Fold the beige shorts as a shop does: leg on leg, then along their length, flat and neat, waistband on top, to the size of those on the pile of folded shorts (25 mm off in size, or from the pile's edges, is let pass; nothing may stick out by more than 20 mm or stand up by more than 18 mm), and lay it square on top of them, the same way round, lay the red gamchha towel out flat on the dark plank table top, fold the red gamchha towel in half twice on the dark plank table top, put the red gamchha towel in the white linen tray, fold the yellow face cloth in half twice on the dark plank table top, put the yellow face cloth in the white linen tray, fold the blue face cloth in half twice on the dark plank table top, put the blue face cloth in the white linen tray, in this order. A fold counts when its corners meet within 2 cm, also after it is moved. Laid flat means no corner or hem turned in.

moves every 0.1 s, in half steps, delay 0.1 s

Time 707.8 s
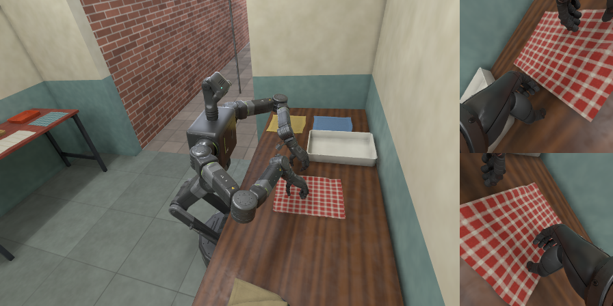C535 R551732473486599494599514504043t515518624i521576626m504576625r487576622l473578609e489675408 L564732524491599513422485561042t515482624i521424625m504424625r487424622l473422609e553673612

B463474499
B459472499
R496496499500500500500 B463474499
B473480500
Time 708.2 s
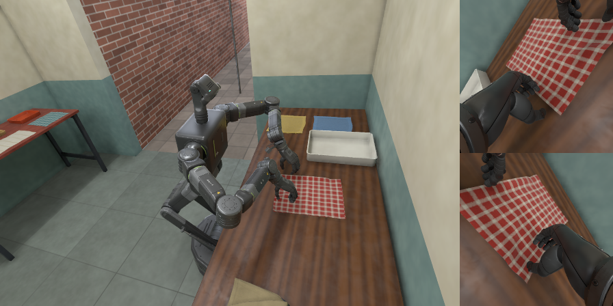C535 R534731467486599494599514503043t515518624i521576626m504576625r487576622l473578609e472675403 L547731518492599513422486561042t515482624i521424625m504424625r487424622l473422609e538672607

R509504503 B487490500
hold
hold
hold
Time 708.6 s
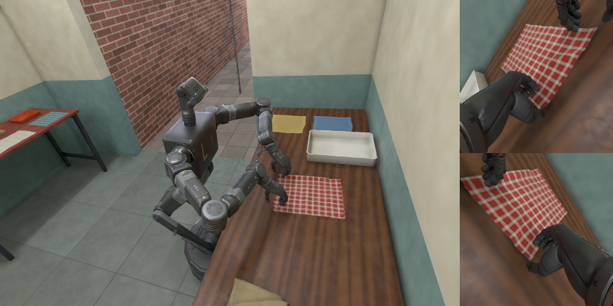C535 R525731464486599494599514503043t515518624i521576626m504576625r487576622l473578609e464675401 L539731515492599513422486561042t515482624i521424625m504424625r487424622l473422609e529673604

hold
hold
hold
R500498500
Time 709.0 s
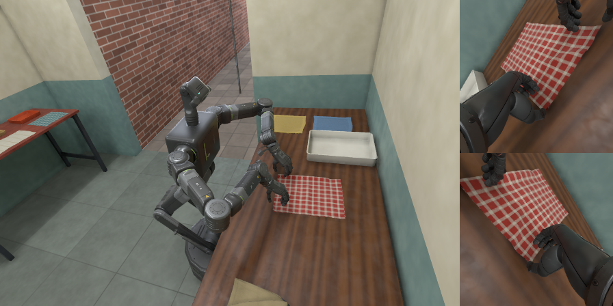C535 R526732465486599494599514503043t515518624i521576626m504576625r487576622l473578609e464675400 L540732516492599513422486561042t515482624i521424625m504424625r487424622l473422609e529673604

hold
hold
hold
R498502501 L498502501
